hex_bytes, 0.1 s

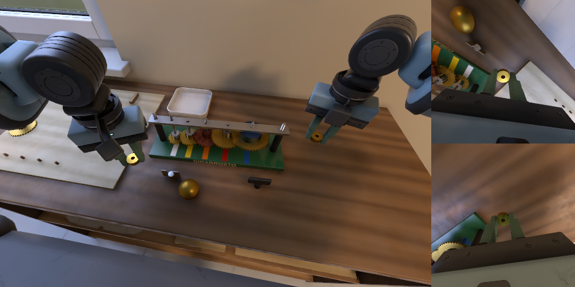R 249 329 277, 0 100 0, 88 0 -48, 25. L -185 329 213, 0 100 0, -96 1 -28, 25. Base. Head 9 52. Camera 1199, 0 79 61, 100 0 0

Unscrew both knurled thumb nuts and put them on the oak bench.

82383089480880A8D2E1F82181888E8027FE8C1E1F800800800800800
